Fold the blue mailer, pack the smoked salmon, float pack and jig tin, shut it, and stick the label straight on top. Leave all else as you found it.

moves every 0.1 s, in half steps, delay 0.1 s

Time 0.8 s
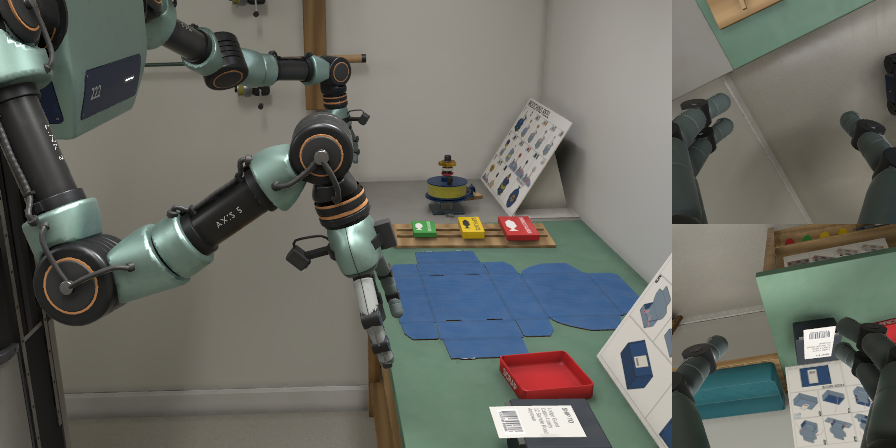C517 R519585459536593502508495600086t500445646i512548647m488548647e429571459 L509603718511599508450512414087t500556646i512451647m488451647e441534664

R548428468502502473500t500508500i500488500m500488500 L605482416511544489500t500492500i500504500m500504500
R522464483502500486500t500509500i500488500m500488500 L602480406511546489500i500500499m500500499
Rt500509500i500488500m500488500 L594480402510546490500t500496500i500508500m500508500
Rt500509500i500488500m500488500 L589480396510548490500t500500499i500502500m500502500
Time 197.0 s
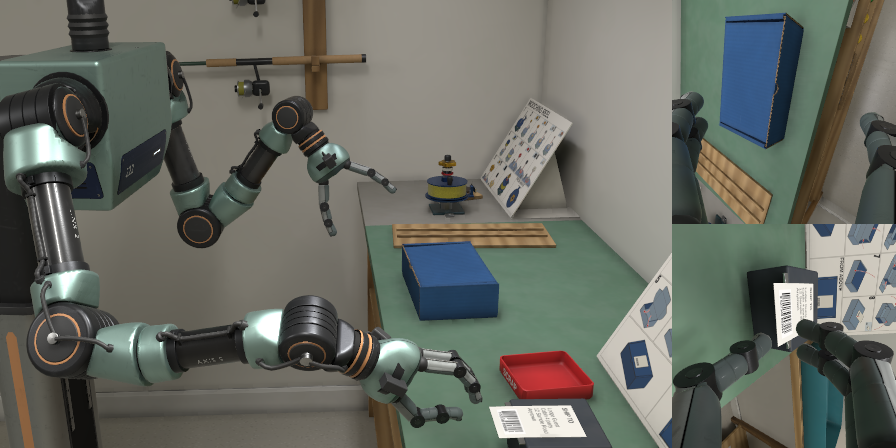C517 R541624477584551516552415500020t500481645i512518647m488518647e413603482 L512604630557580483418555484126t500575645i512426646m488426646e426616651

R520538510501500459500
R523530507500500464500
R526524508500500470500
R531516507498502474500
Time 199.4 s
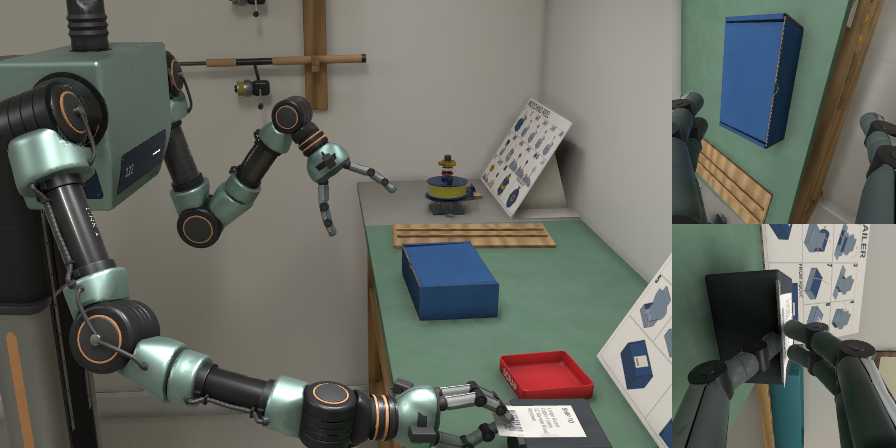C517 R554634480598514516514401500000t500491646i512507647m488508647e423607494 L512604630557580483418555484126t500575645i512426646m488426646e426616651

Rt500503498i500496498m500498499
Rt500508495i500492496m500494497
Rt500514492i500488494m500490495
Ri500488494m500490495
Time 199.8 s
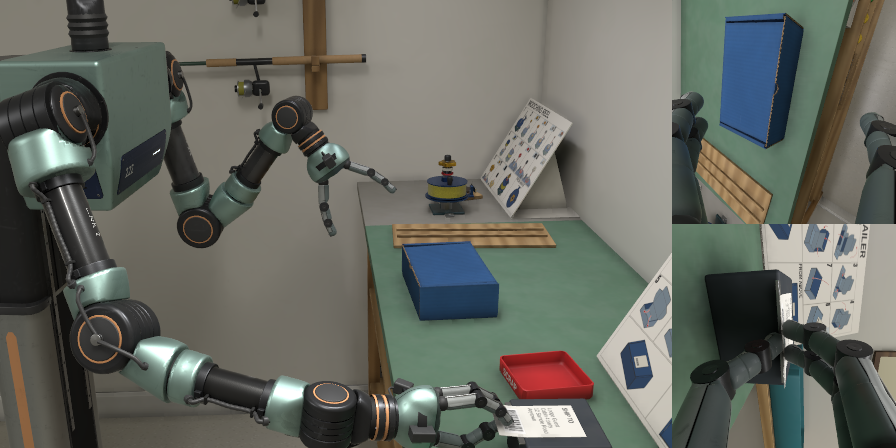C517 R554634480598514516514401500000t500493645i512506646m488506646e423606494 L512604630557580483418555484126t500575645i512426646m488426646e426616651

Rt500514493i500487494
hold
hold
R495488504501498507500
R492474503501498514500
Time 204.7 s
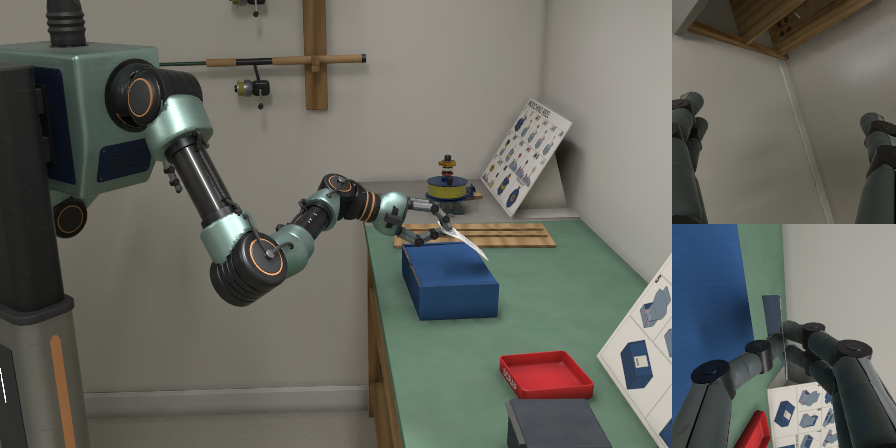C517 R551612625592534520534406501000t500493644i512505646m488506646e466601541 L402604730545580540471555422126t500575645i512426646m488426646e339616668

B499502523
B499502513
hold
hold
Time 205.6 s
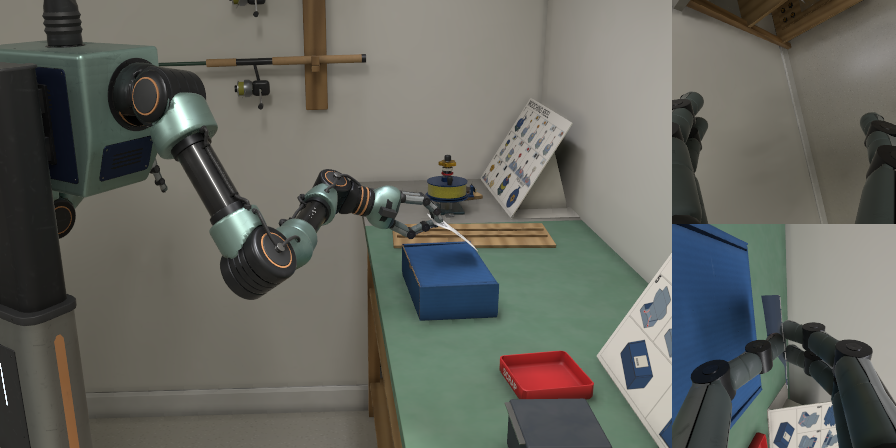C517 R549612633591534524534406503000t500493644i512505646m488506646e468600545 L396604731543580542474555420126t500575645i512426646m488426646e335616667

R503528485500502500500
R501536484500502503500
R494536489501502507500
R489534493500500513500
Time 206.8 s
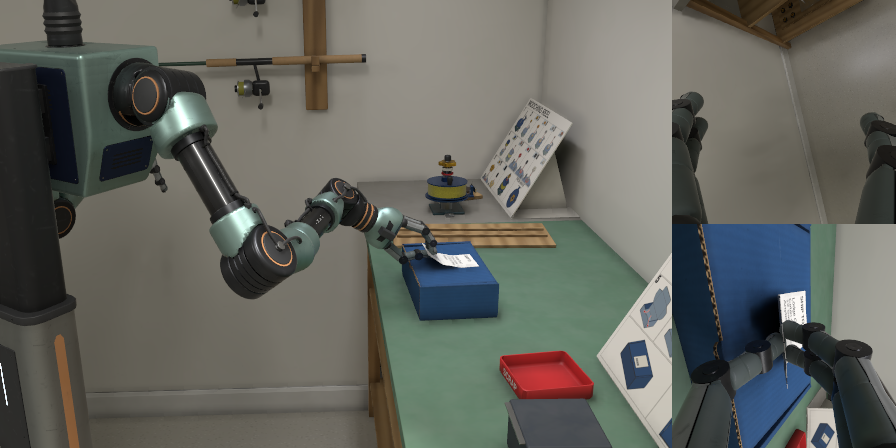C517 R546628630581554522554416503000t500493644i512505646m488506646e468599544 L396604731543580542474555420126t500575645i512426646m488426646e335616667

Rt500499500i500499500m500499500
Rt500498500i500501500m500502500
Rt500497500i500503500m500503500
Rt500497500i500504500m500504500
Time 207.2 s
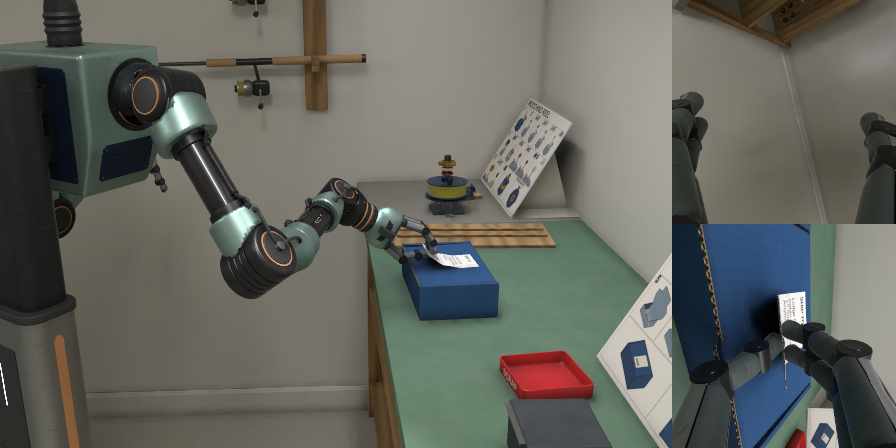C517 R546628630581554523554416503000t500491645i512506647m488507646e468599544 L396604731543580542474555420126t500575645i512426646m488426646e335616667

Rt500492500i500510500m500508500
Rt500481500i500517500m500516500
Rt500470499i500523500m500523500
Rt500463498i500526500m500526501
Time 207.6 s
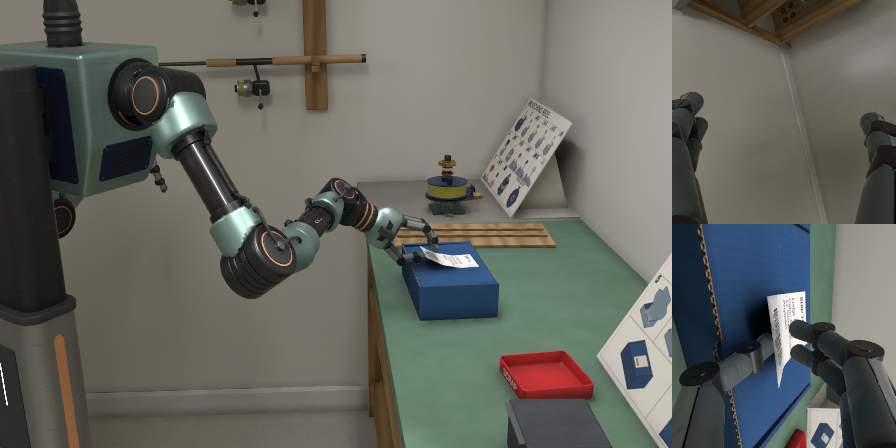C517 R547628630581554522554416503024t500477645i512519647m488519646e468599544 L396604731543580542474555421126t500575645i512426646m488426646e335616667

Rt500468497
Rt500470498
Rt500471498
R496514495t500472499
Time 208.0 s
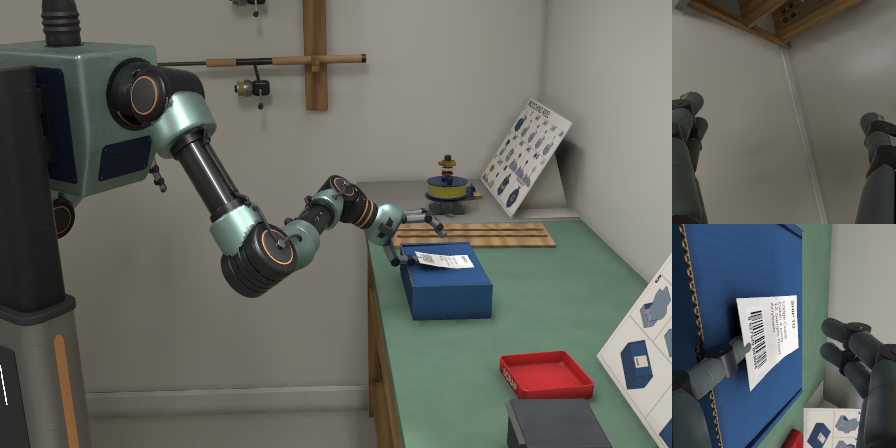C517 R547625631582552523553415503061t500462642i512540647m488540647e469599544 L395604731543580542475555421126t500575645i512426646m488426646e335616667

Rt500472499
Rt500471499
Rt500470499
R499516496500502513500t500469499
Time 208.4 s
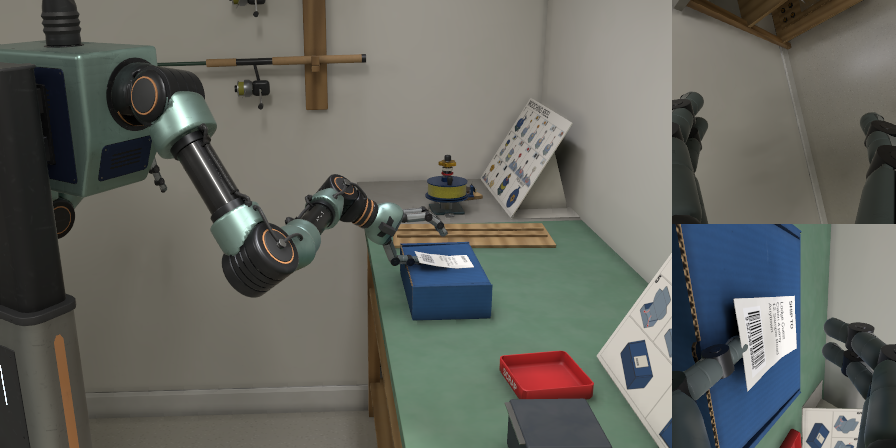C517 R547625631582552523553415504063t500461642i512541647m488541647e469599544 L395604731543580542475555421126t500575645i512426646m488426646e335616667

R502516496498502530500t500469499
R506514498497502542500t500469499
R508514497497500548500t500469498
R508512497497500548500
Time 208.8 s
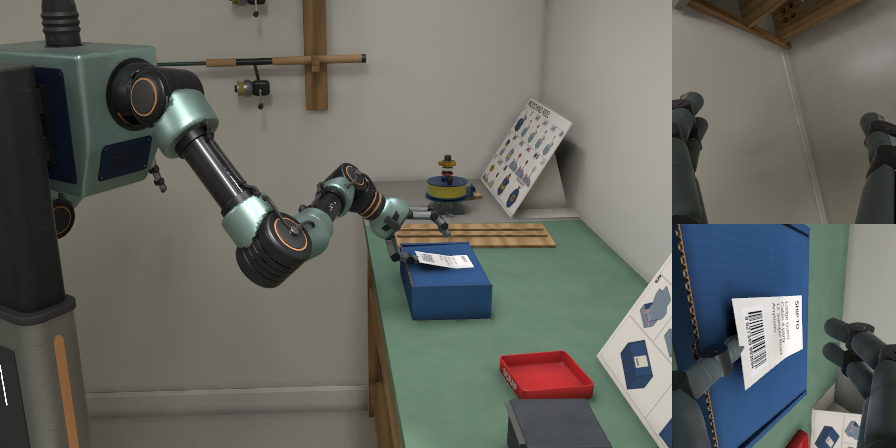C517 R548625631570568522569427504066t500458644i512541647m488541647e480590544 L395604731543580542475555421126t500575645i512426646m488426646e335616667

R508514497497502548500t500471498
R505514496495502546500t500474498
R505514496495500546500t500477498
R506516495497500545500t500483498
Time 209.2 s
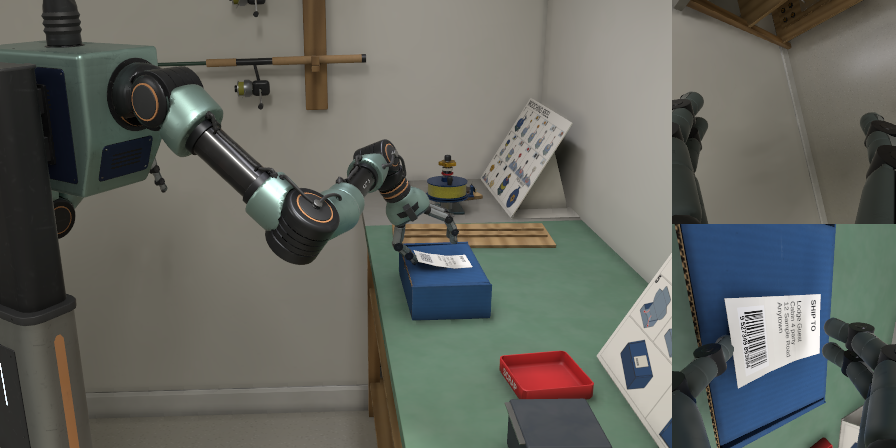C517 R550626631544587520589454506077t500447645i512541647m488541647e488585550 L395604731543580542475555421126t500575645i512426646m488426646e335616667

R508514497499502544500t500490499
R510508500497502542500t500501500
R508502501497500542500t500508501
R506502501497498542500t500511502
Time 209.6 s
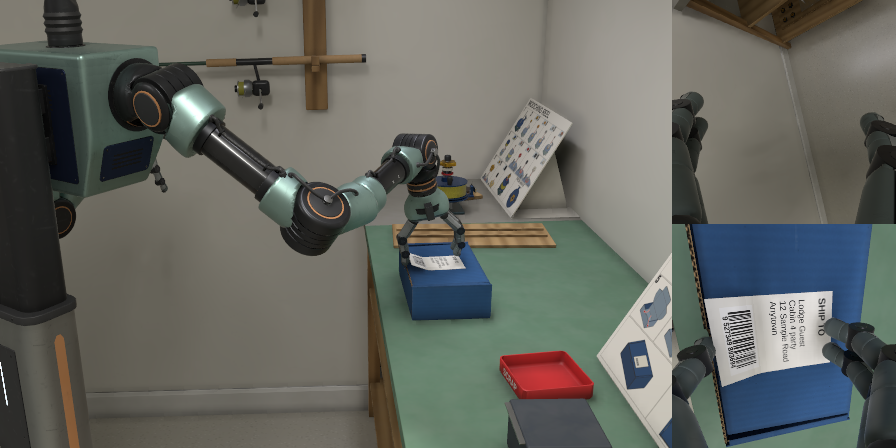C517 R552629630514597518599485506088t500436644i512541647m488541647e492586563 L396604731542580542474555421126t500575645i512426646m488426646e335616667

R507504499497500542500t500513502
R506504501497500532500t500514501
R500502500498500517500t500512500
Rt500506500i500496500m500497500
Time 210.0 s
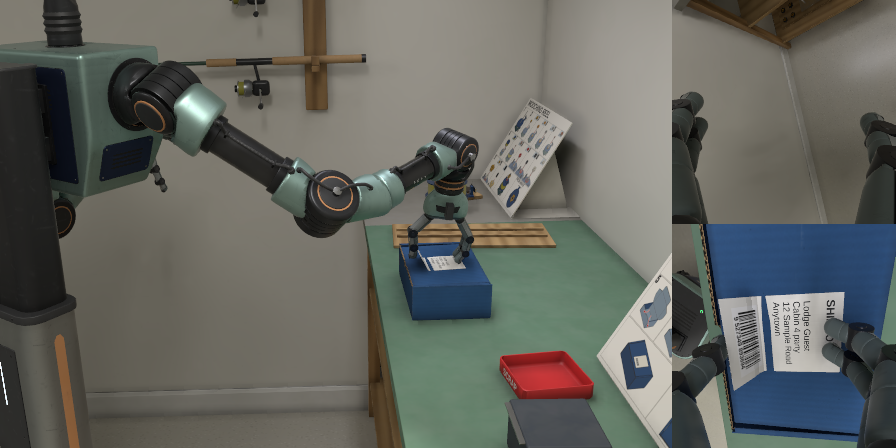C517 R553629631488598517599512506072t500451646i512541647m488540646e496584575 L396604731543580542474555421126t500575645i512426646m488426646e335616667

R494504499500500500500t500510499i500491499m500492499
Rt500514498i500488499m500487499
Rt500511499i500494500m500492500
Rt500505499i500501500m500500501
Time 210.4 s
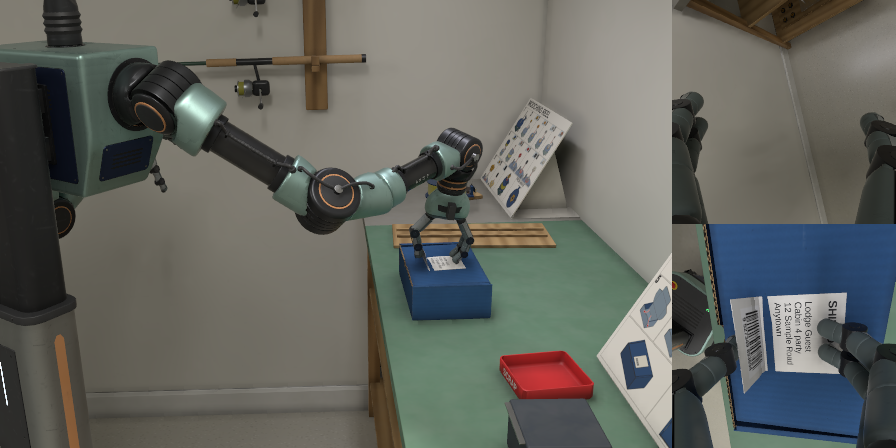C517 R552630631487598517599512506050t500465645i512532646m488533645e496584575 L396604731543580542475555421126t500575645i512426646m488426646e335616667

Rt500498501i500505501m500504501
R509500498t500495501i500506501m500506501
R527500499t500495501m500506501
R540500502t500496500i500504500m500507501
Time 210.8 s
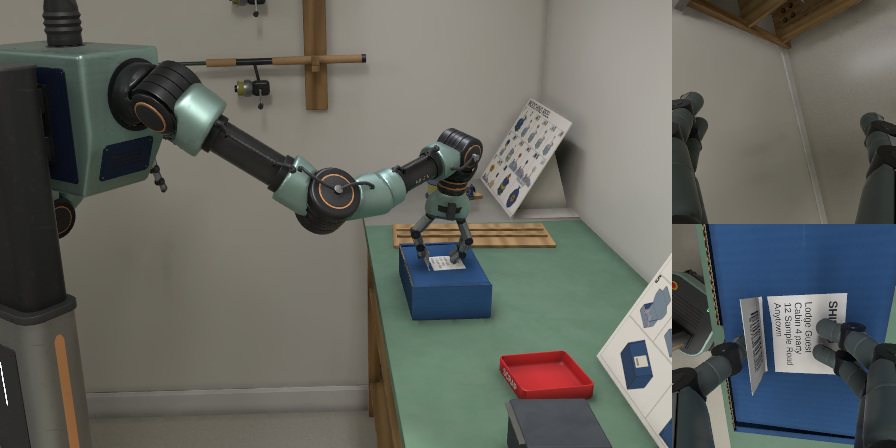C517 R554630631487598517599512506053t500464645i512536647m488533646e496583578 L395604731543580542475555421126t500575645i512426646m488426646e335616667

R544502501t500497500
R521502501t500497500i500503500m500507501
R482502496t500496500i500503500m500510501
R452502494m500511501
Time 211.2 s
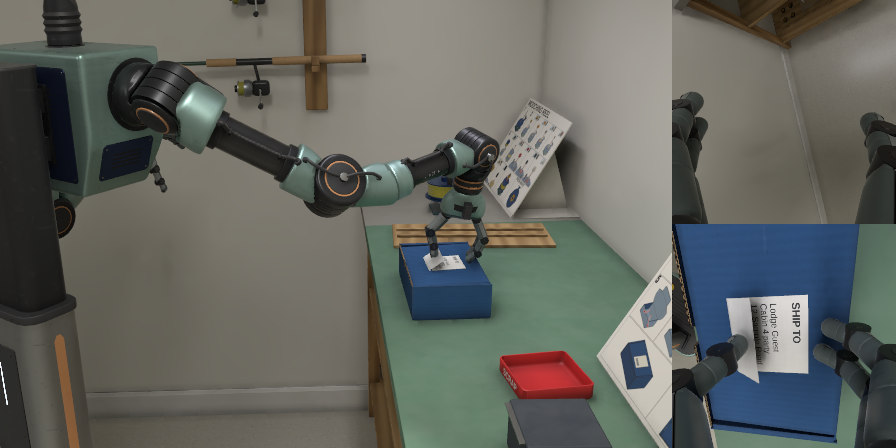C517 R560630631487598517599513506060t500460645i512540647m488535646e498581582 L396604731543580542474555420126t500575645i512426646m488426646e335616667

R438504492m500508501
R435506495
R435506495m500497501
R435506495m500493501
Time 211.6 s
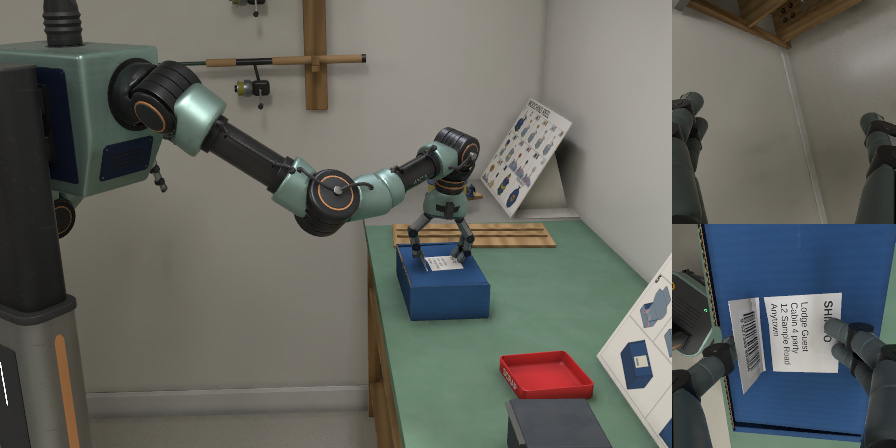C517 R549629630489598516599510506072t500457645i512541647m488551646e494585570 L395604731543580542475555420126t500575645i512426646m488426646e335616667

R432506494m500490501
R445492494501500504500m500487501
R469468496501500502500m500486501
R489448499502500486500m500490500
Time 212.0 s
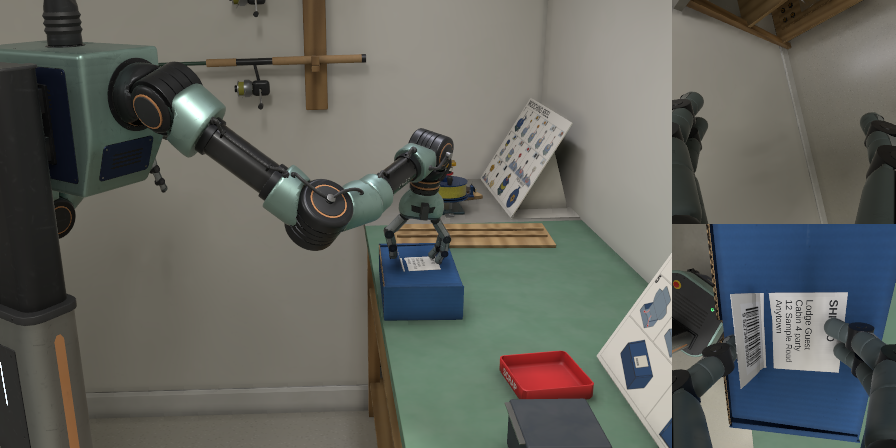C517 R538628630489598516599510506068t500457645i512541647m488544647e492585561 L396604731543580542474555420126t500575645i512426646m488426646e335616667

R496448498503500465500m500499500
R495454496504500449500
R493456498503500445500m500503500
R494456499504500444500
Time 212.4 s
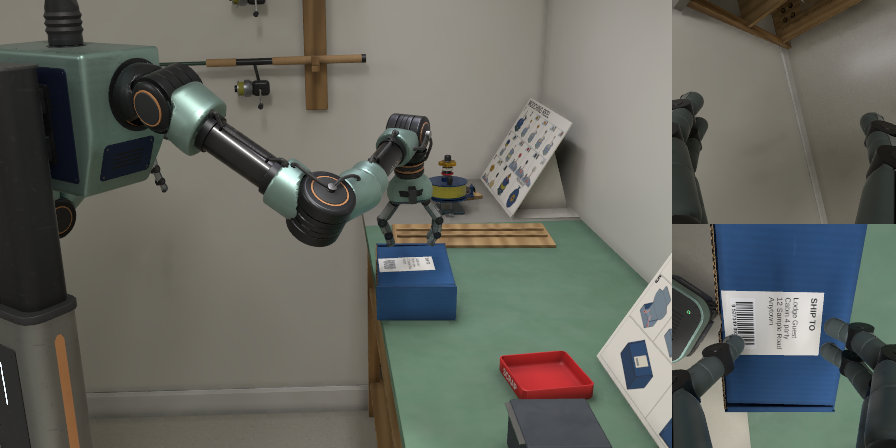C517 R538618629516597518598483506066t500457645i512541647m488540647e493577548 L396604731543580542474555421126t500575645i512426646m488426646e335616667

R496458501504500444500
R496468501504500456500
R496484501
hold
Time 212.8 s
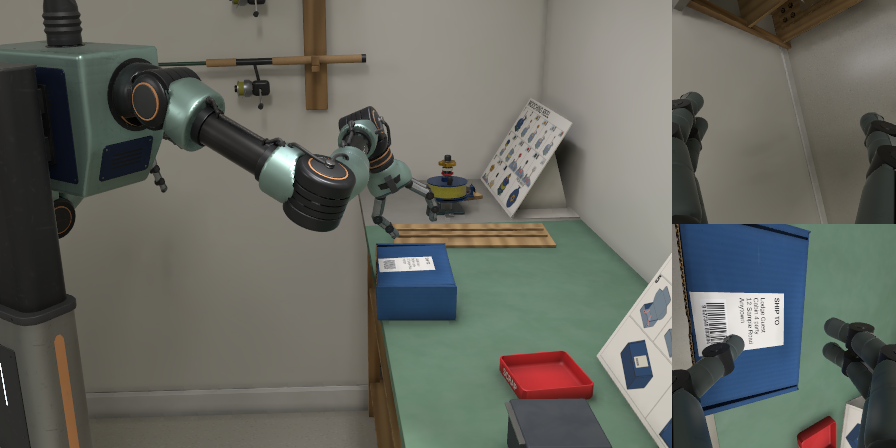C517 R538611630548585520587450505067t500457645i512541647m488541647e493569541 L396604731543580542474555421126t500575645i512426646m488426646e335616667

R499498498500500500500
hold
hold
hold
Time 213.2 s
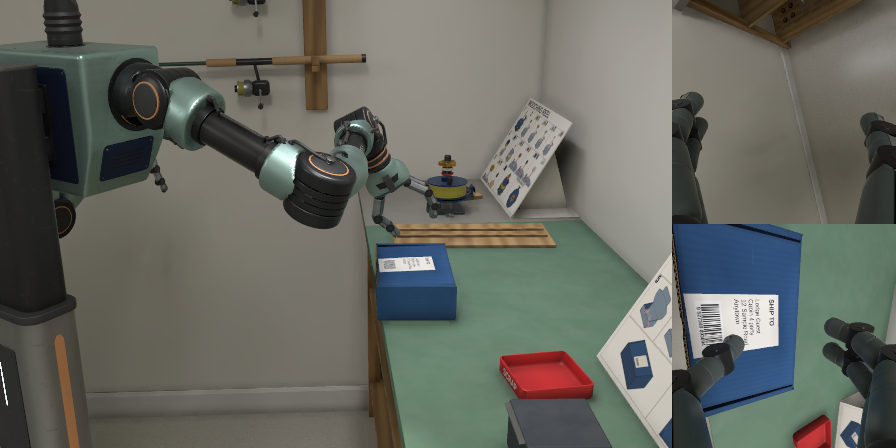C517 R539611630548585520586450505067t500457645i512541647m488541647e493569541 L396604731543580542474555421126t500575645i512426646m488426646e335616667

hold
R496498498
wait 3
R464492528499478496500t500492500i500509500m500508500
R430486559499458493500t500483500i500517500m500517500
R412482573498450491500t500477500i500523500m500523500
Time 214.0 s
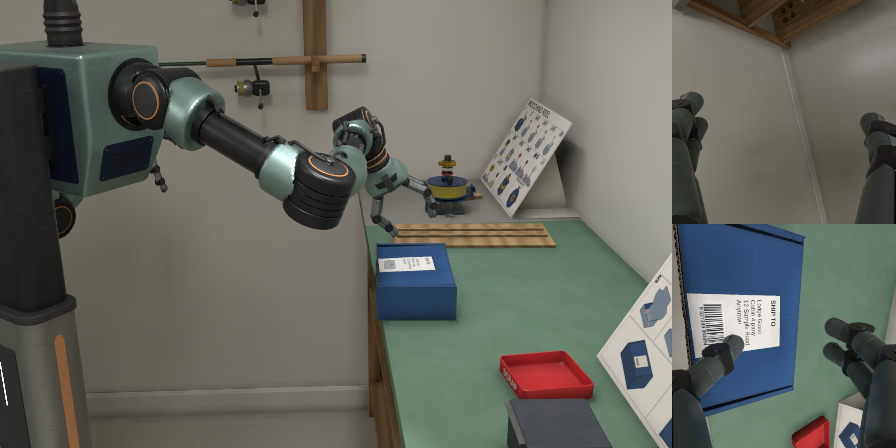C517 R534610634547585525585449514076t500453646i512546647m488546647e491576543 L396604731542580542474555421126t500575645i512426646m488426646e335616667

R409482573498450491500t500477501i500524500m500522500
R407484569498450491500t500485500
R401486569500448490500i500508499m500509499
R396486565500448490500t500496499
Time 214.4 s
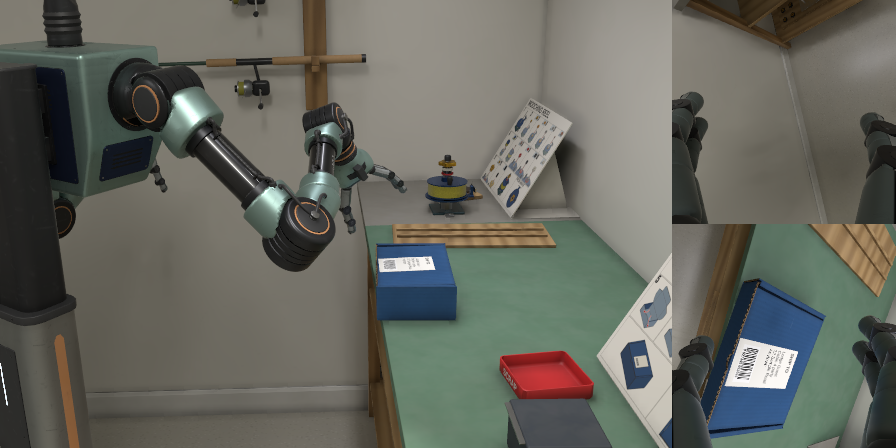C517 R515607649540582540571444543126t500427646i512573647m488571647e478599559 L396604731542580542474555420126t500575645i512426646m488426646e335616667

R395486561497448490500t500498499
R396486558498450491500
R401488551498454491500
R432492533499468496500
